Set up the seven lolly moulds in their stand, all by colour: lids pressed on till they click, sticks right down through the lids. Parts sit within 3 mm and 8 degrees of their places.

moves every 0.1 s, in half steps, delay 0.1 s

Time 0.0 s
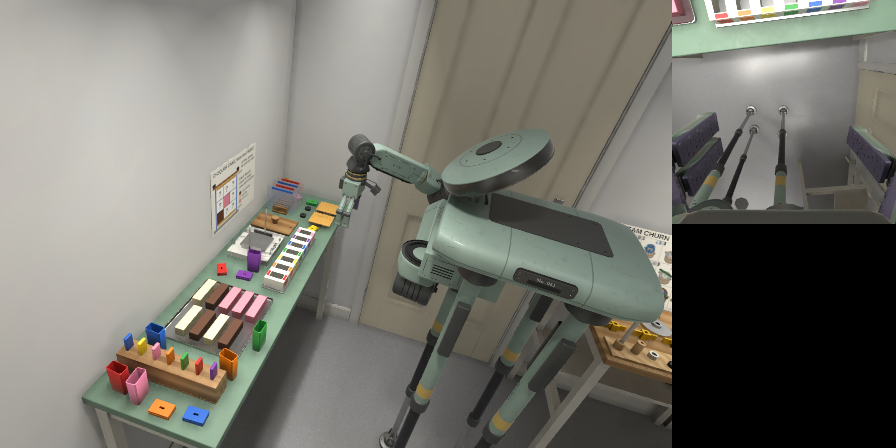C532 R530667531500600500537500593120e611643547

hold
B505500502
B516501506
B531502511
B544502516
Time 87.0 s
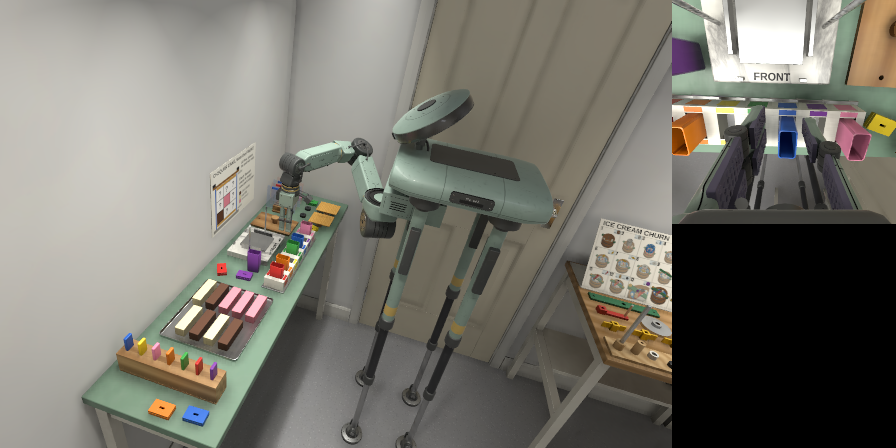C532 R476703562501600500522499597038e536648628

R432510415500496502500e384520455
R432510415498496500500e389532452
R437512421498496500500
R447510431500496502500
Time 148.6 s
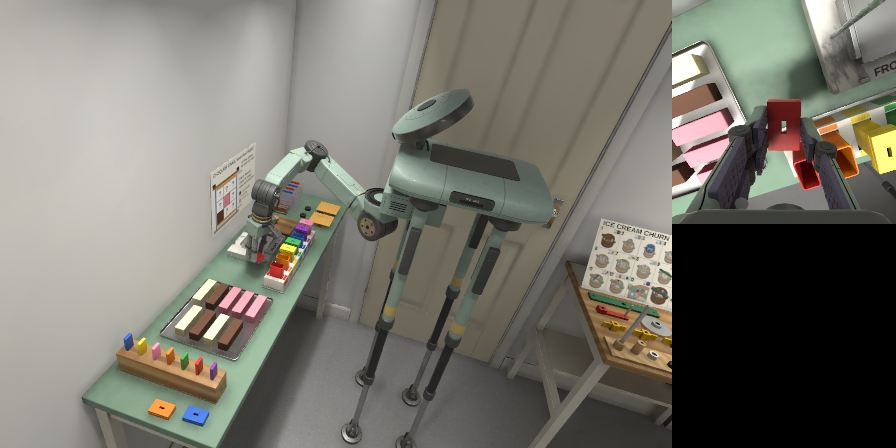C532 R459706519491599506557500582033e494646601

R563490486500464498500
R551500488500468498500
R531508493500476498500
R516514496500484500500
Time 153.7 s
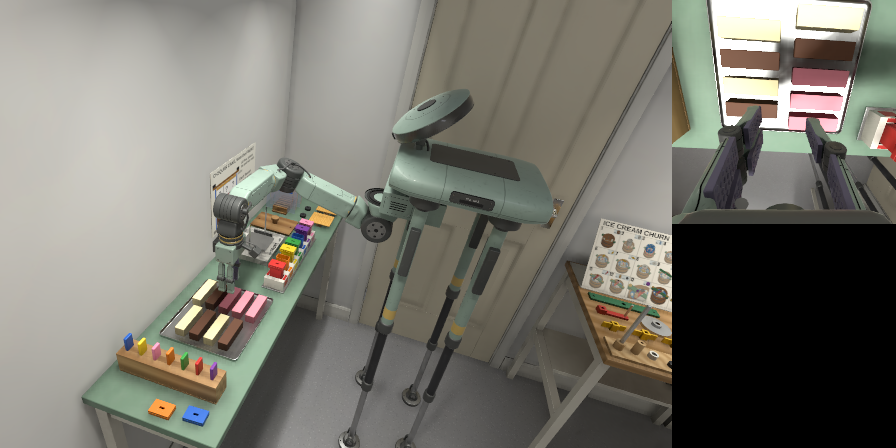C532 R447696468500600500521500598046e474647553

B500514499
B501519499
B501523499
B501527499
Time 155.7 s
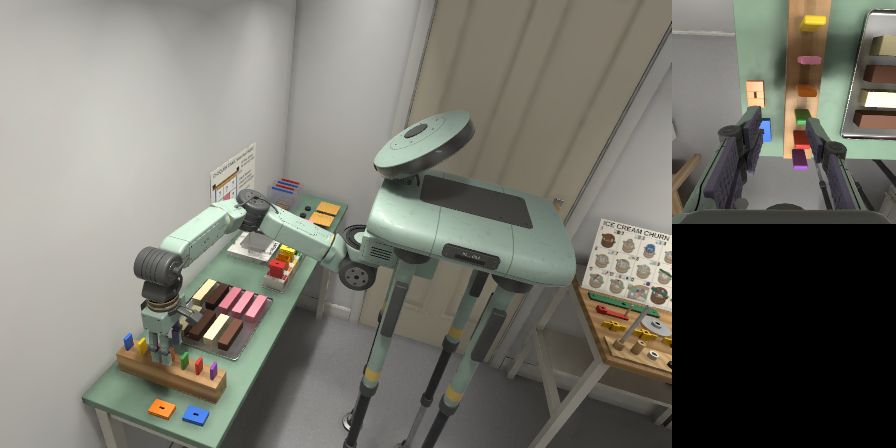C532 R426696403500600500523499597046e455647487

B501522499
B501518499
B500513499
B500508500
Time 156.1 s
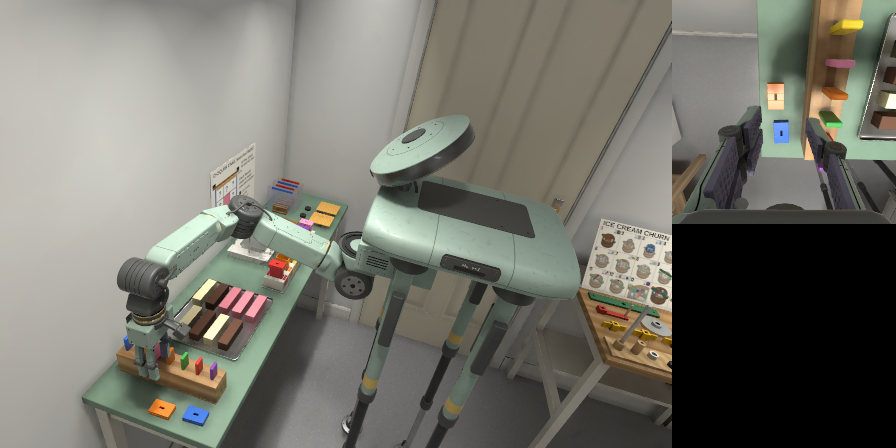C532 R423696394500600500523499597046e452647479

hold
hold
hold
hold
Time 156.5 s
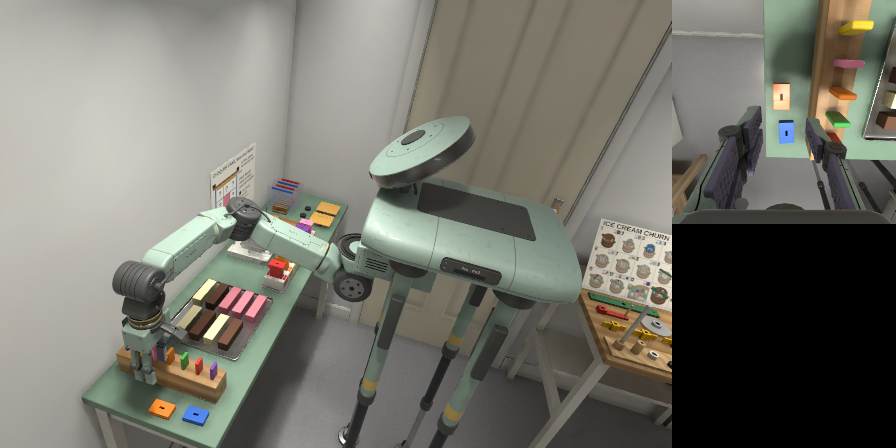C532 R422696392500600500523500597046e451647477

hold
R502514498
R504530497
R505558493
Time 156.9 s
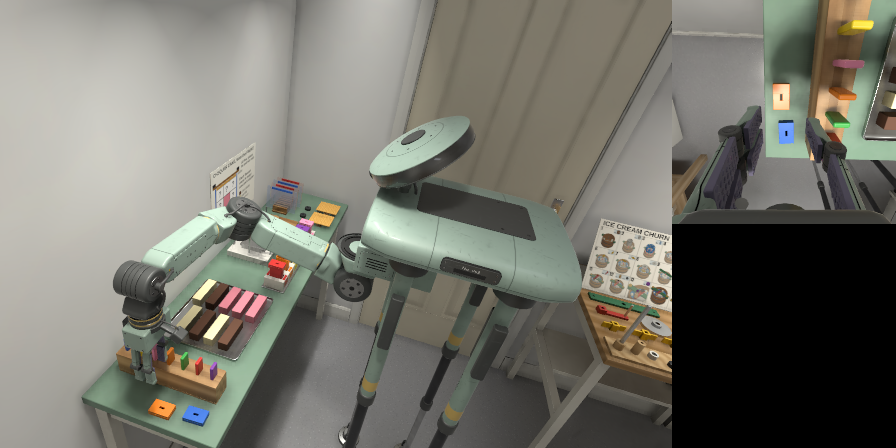C532 R422697392500600500523500597046e451648477

R505580493
R505592493500498500500
R504590497
R504570499
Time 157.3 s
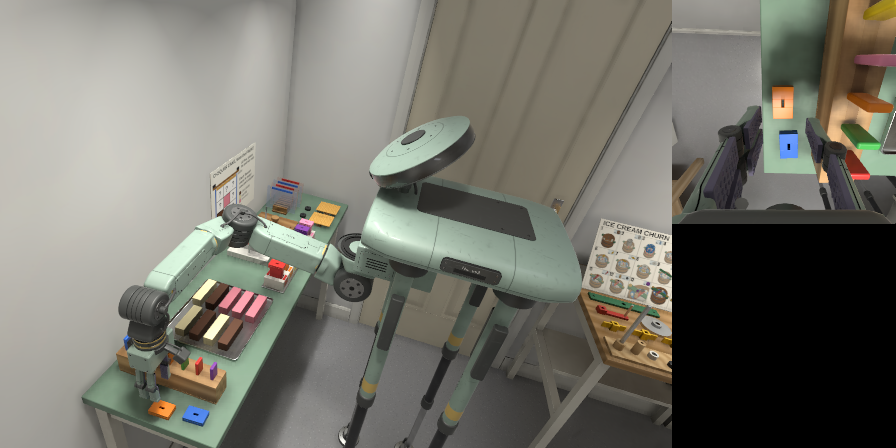C532 R423713391500600501523499597046e449655477

R502544500
R500518500
R500506500
hold
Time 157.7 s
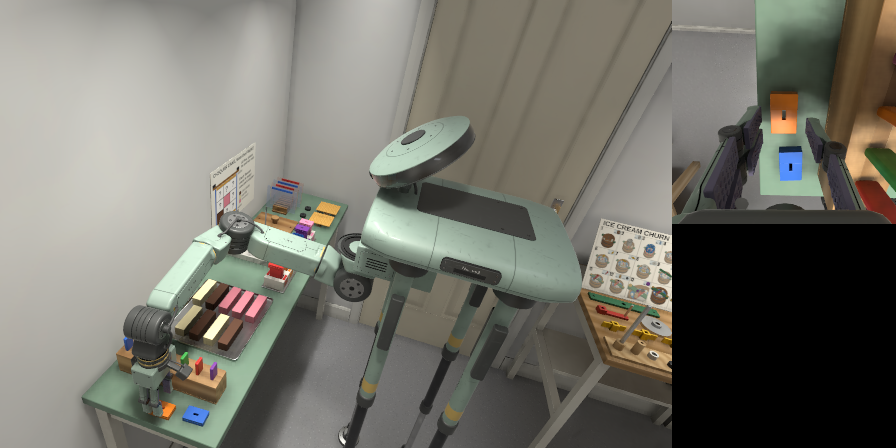C532 R424723391500600501523499597046e448660477

hold
R500516500
R500534500
R500542500
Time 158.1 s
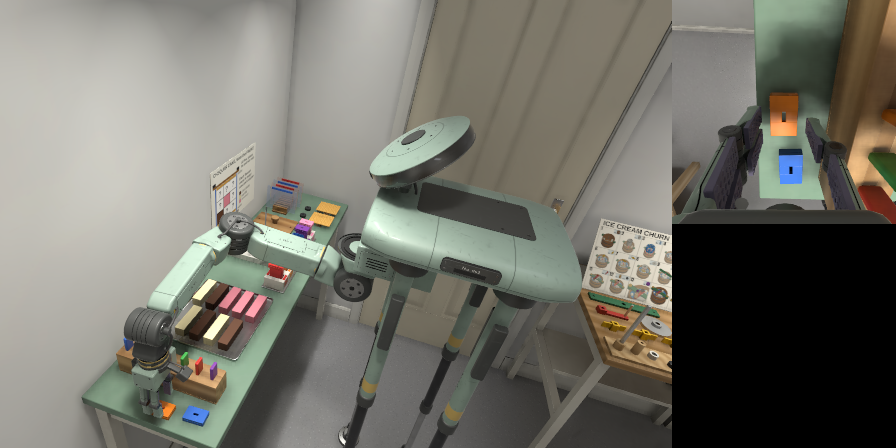C532 R424726391500600501523499597046e448661477

R500536500
R500522500
R500508500
hold
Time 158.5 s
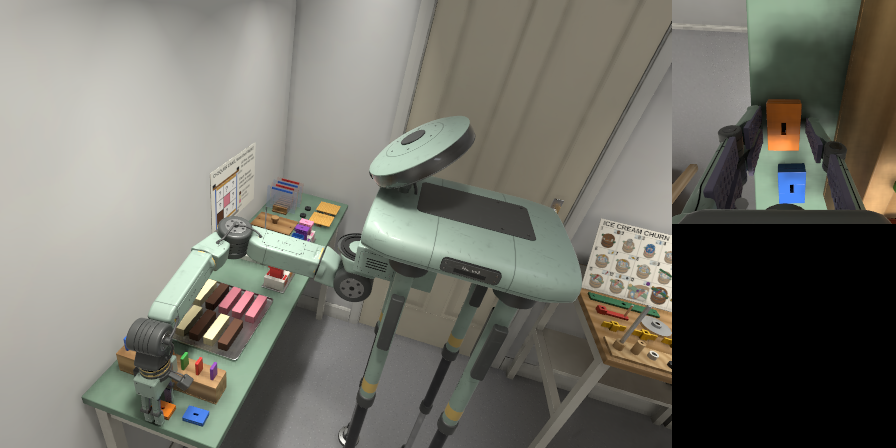C532 R424732391500600501523499597046e447664477

R500500500500500500460
R498498500500500500460
R500500500500500500460
R500500500500500500461
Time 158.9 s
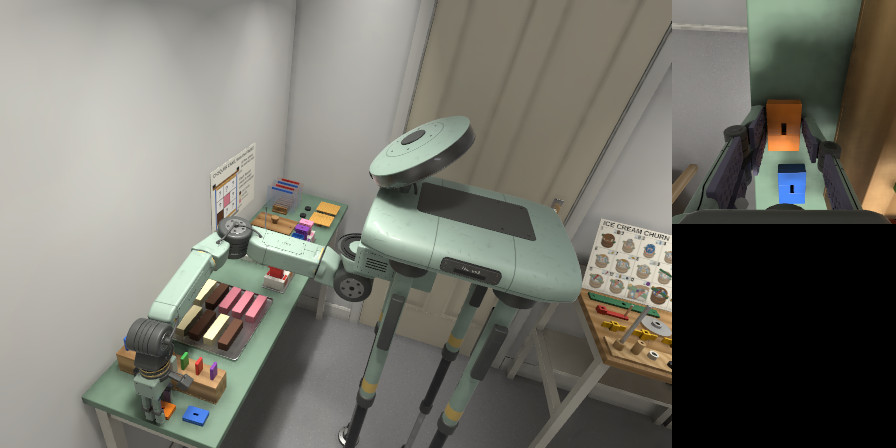C532 R424732391500600501523499597035e447664477

R500500500
hold
hold
hold
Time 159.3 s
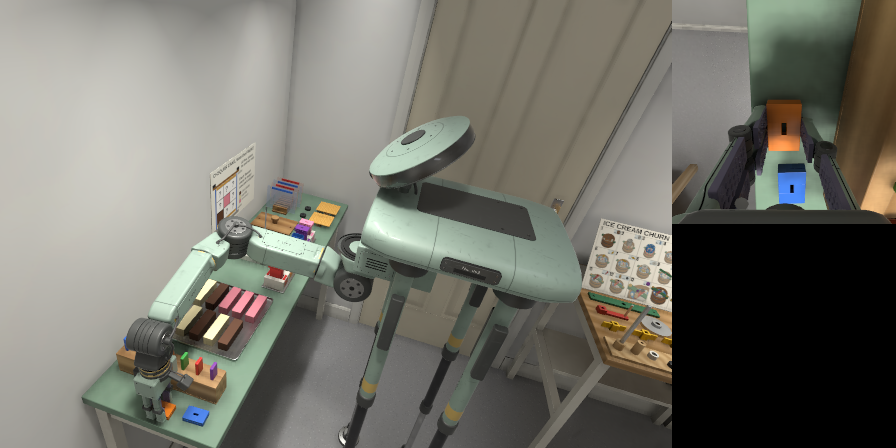C532 R424732391500600501523499597033e447664477

R500498500
R500484500
R500462500
R500432500
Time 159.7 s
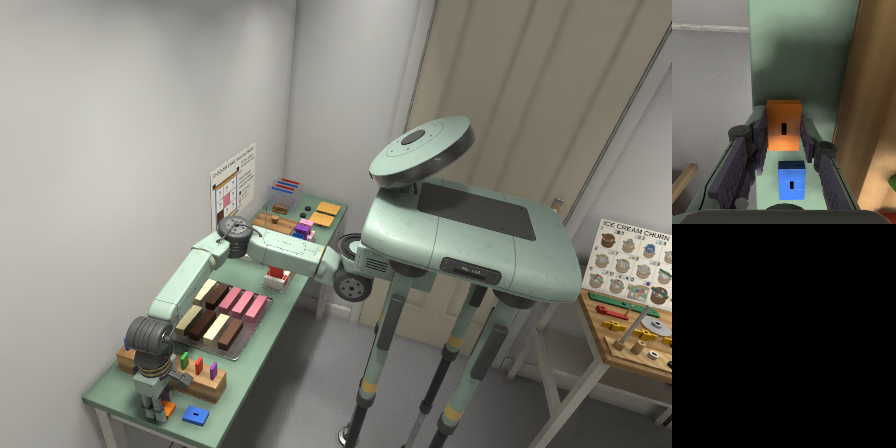C532 R424730391500600500522499597033e447664477

R500408502
R501394506
R507400517500502500500
R518418546
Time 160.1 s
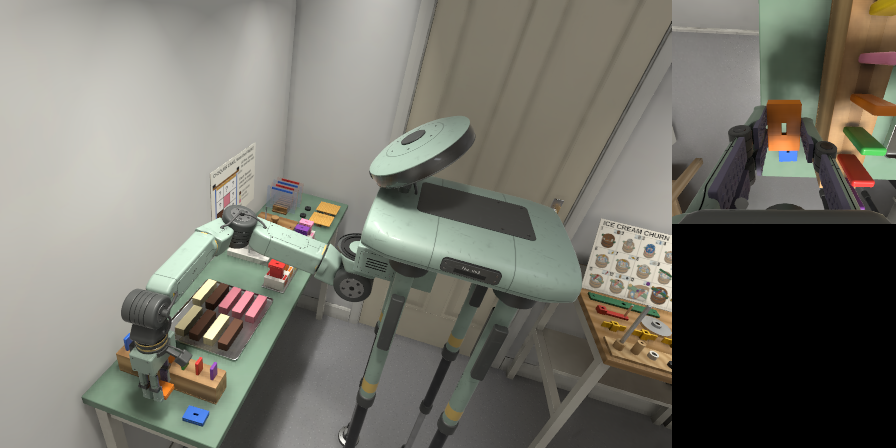C532 R424710392500600500523500597033e449655478

R529440572
R535464593
R538484601
R541498602
